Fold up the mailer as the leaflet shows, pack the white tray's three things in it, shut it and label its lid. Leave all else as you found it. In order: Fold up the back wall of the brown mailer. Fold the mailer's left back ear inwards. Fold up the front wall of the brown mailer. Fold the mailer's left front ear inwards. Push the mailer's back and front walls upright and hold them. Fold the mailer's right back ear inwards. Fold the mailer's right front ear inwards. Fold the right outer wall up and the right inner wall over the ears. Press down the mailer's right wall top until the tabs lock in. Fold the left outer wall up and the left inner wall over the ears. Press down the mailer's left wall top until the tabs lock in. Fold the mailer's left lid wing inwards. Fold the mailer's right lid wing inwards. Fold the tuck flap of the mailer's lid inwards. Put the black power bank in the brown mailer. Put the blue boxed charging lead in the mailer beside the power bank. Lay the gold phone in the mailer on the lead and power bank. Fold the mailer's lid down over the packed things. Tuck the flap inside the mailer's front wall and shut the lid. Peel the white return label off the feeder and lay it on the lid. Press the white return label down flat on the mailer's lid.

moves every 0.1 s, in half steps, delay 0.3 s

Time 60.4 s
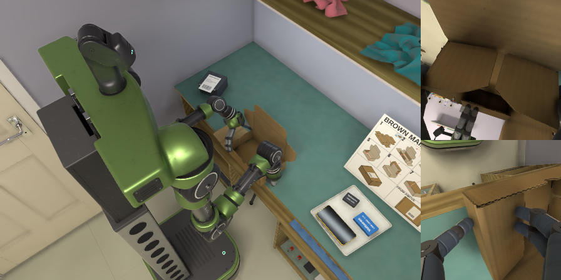C554 R526824432487592536451462579054t500469646i512540646m488540646e469777360 L504828477525574437579522557126t500591634i512416640m488416640e407777451

R502516498478498458500t500504499i500492500m500494500
R502514498478498464500m500496500
R503510497475496471500t500504499m500496500
R503506495477496479500t500504500i500496500m500497500
R503504493482498484500t500504500i500496500m500497500
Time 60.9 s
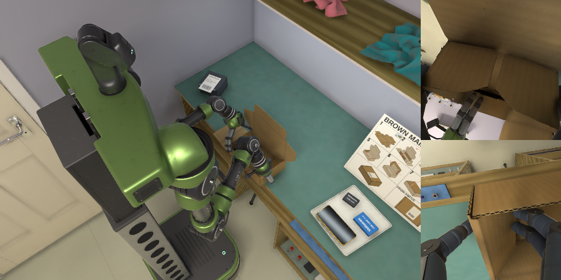C554 R527828432520597517444497583043t500475645i512536646m488534646e468777359 L504828477525574437579522557126t500591634i512416640m488416640e407777451

R504504491487498489500t500503500i500496500m500497500
R504502491490498494500t500503500i500495500m500497500
R504500491495498497500t500503500i500495500m500497500
R503500493498498498500i500495500
Rt500502500i500494500m500497500 Li500500501
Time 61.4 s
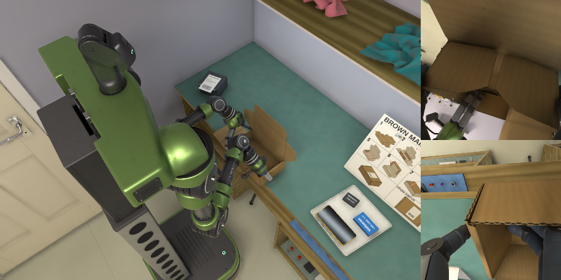C554 R528829431533594504443517581034t500480644i512533646m488530646e469777362 L504828477525574437579522557126t500591634i512416640m488416640e407777451

Rt500502499i500494499
Rt500502500i500494499m500497500 L500498498500500500500
R500498500t500502500i500494499m500497500
R500496500 L500498502
R502496500t500502499i500494499m500497499 L501498504502500498500
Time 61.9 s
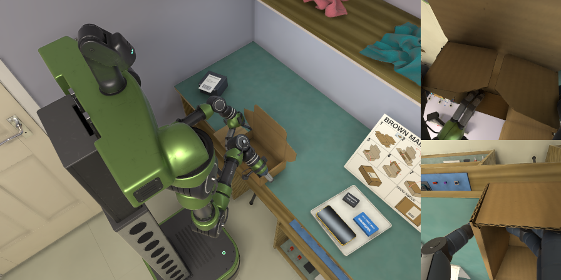C554 R528829430534594502443519580028t500484644i512531647m488527646e469777362 L505828477525574437579522557126t500591634i512415640m488416640e407777451

R502496500t500503499i500494499m500496499
R502498500502500502500t500504499i500493499m500496499
R500498498507500505500t500504499i500493499m500496499 L498500500
R499496496512500510500t500505499i500492499m500495499
R499496496515500511500t500506498i500492498m500495499
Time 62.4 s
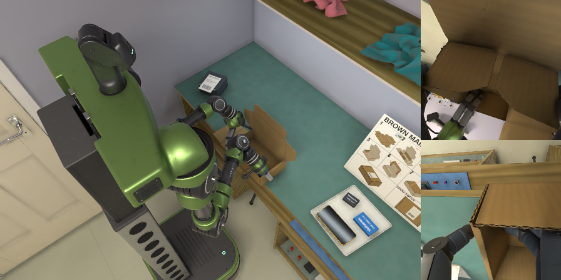C554 R529829430534594503443519580024t500486644i512528646m488525646e469777362 L505828477525574437579522557126t500591634i512415640m488416640e408777451

R501496496517500513500t500507498i500492498m500494499
R502496498517500513500t500507497i500492498m500494499
R500496498517500511500t500508497m500494498
Rt500509497i500493499m500493499
Rt500509497
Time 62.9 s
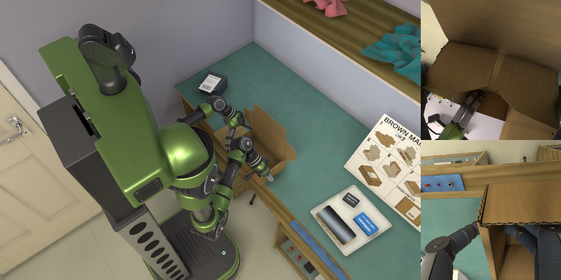C554 R529828430527596512442506581016t500489643i512523646m488521645e468777358 L505828477525574437579522557126t500591634i512415640m488416640e408777451

Rt500510496i500493498m500493498
Rt500511495i500493498m500492498
Rt500512495i500493498m500492498
Rt500513495m500492498
R498496502502500502500t500513494i500494498m500492497
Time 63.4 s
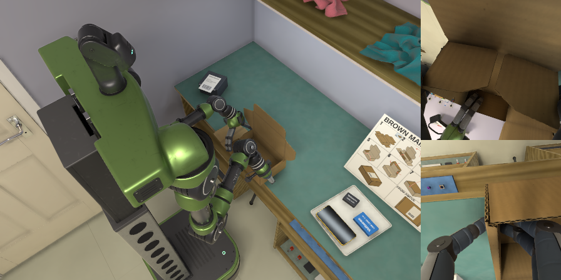C554 R529828430523596517442500581009t500491643i512518645m488517645e467777357 L505828477525574437579522557126t500591634i512415640m488416640e408777451

R498496502510500506500t500514493i500494498m500491497
R500494500519500512500t500515493i500493498
R500494498524500517500t500516492i500492498m500490496
R500494498524500517500m500489496
R500494500517500511500t500516492i500491497m500487495
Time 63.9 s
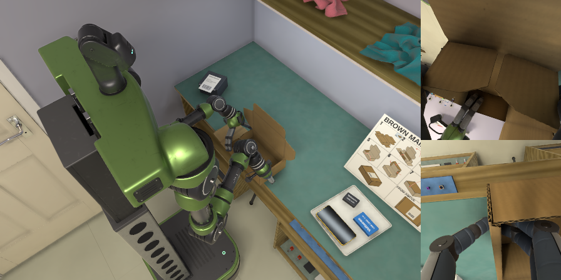C554 R529828429521596520442496581004t500493643i512515645m488515645e467777356 L505828478525574437579521557126t500591634i512414640m488416640e408777451

Rt500517491i500490496
Rm500485494
R497498503t500518490i500489495m500484493
hold
hold
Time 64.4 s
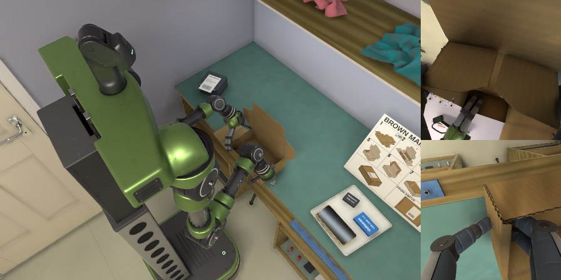C554 R529827429513594532443481580003t500495642i512515645m488516646e465777353 L505828478525573437579521557126t500591634i512414640m488416640e408777451

R497504503493500495500t500519489i500487495m500483492
R495508505485500489500m500482492
R495510505480498484500t500517491i500489496m500484493
R495510507480498484500t500515492i500491496m500486494
R497506505485500489500t500514493i500492497m500488495
R497504505492500494500t500513494m500489496
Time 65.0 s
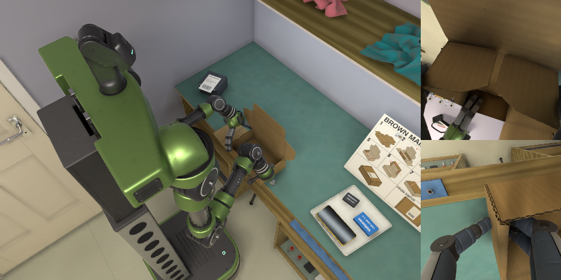C554 R529829429518595525442490581003t500494642i512515645m488515645e466777355 L505828478525574437579521557126t500591634i512414640m488416640e408777451

Ri500493498m500490496
Rt500513494i500494498m500491497
Rt500512494
Ri500495498m500492497 L501500494t500494504m500512506
L497500488t500498501i500501500m500504502
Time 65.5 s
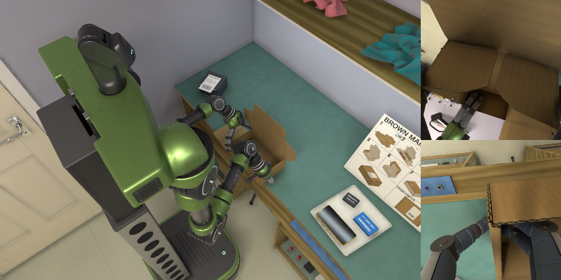C554 R529829430523596519441498581004t500494643i512515645m488515645e467777356 L504828478525574437579522557126t500591634i512414640m488416640e408777451

L494502483t500501500i500499500m500499500
Ri500495499 L495502485t500502499i500498499m500498499
L498498490500500500500t500503498i500496497m500497497
R498502500 L497488505495494503500t500502499m500497497
L494478518489488507500i500497498
L490470529484482510500i500498498
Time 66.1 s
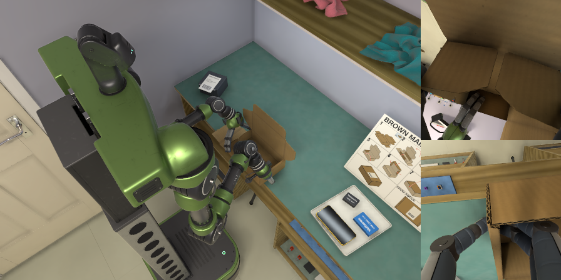C554 R529829430523596519441498581004t500493643i512515645m488515645e467777356 L504828476526574437579522558126t500596632i512412638m488413638e406777450

L489470533484480510500i500499499
L491478525487486507500t500497501i500498498m500497498
Li500496498m500496498
Lt500498501i500497498
Lt500501499
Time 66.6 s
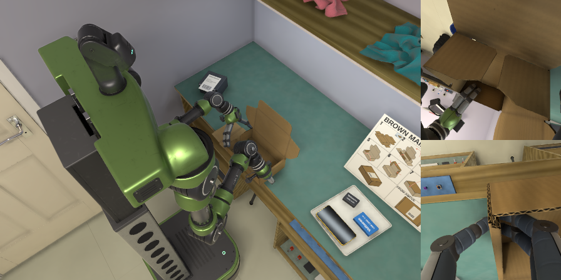C554 R529829430522596519441497581004t500494643i512515645m488515645e467777356 L502823482529569433570532564126t500596631i512409635m488410636e408777451

Lt500502499
L498496500t500496504i500504503m500504503
L493484506497496503500t500487509i500512508m500512508
L489470513493490506500t500488508i500512508
L485460516490486508500t500487508i500512508m500513508
L481458515488486509500t500489506i500512507m500512507
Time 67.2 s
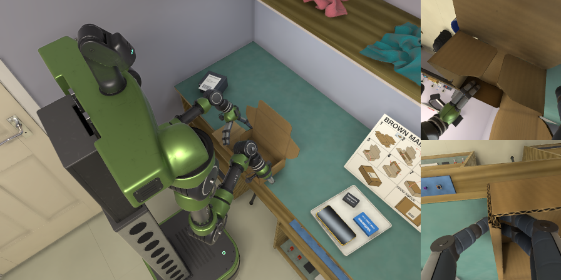C554 R529829430522596519441497581004t500494643i512515645m488515645e467777356 L502822482529568433569534564126t500589637i512410636m488411637e408777452

L480456513488486509500t500490504i500511505m500511505
L480458511488488509500t500490502i500512503m500511503
L478458511488488509500t500487500i500511501m500512501
L480458511488486509500t500489500i500513500m500512500
L483460506486486509500t500489500i500512500m500511500
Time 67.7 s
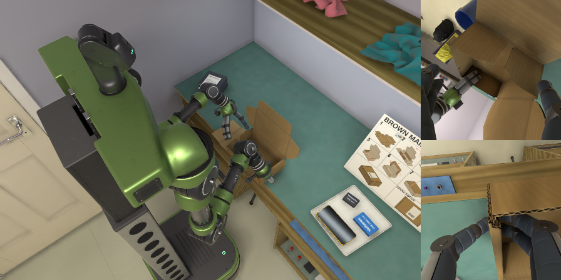C554 R529829430522595519441497581004t500494643i512515645m488515645e467777356 L498813485532564430560543568125t500571646i512428646m488429647e408777452

L487464499486484509500t500489500i500512500m500511500
L496470491484484512500t500489500i500512500m500511500
L504474481484484512500t500489500i500512500m500511500
L512478473484484512500t500489500i500512500m500511500
L519482465484482512500t500490500i500511500m500511500
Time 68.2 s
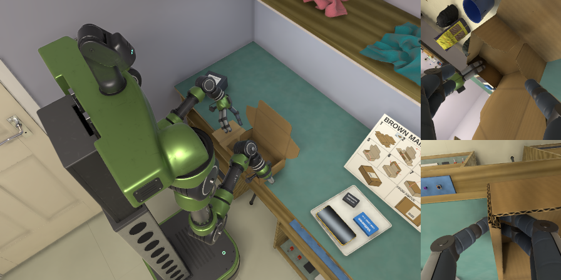C554 R529829430522596519441497581004t500494643i512515645m488515645e467777356 L495805486536559428548555569088t500553646i512448647m488447647e408777452

L523486458482480512500t500492500i500507500m500506500
L525488455482480512500t500498500i500502500m500502500
L527488455481480515500t500494499i500505499m500505499
L528490453481480515500t500483496i500514498m500514498
L530490450481478515500t500500499i500501500m500502500
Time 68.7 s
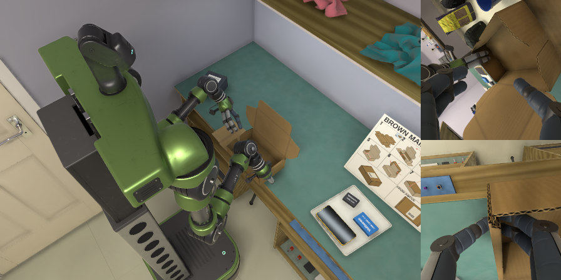C554 R529829430522595519441497581004t500494643i512515645m488515645e467777356 L499801479541553426533567566062t500540646i512461647m488459647e408777452

L533490447480478513500t500506501i500496501
L537492447480478513500
L540496448482482512500m500497500
L544498449486484511500t500501500
L548500450488486509500
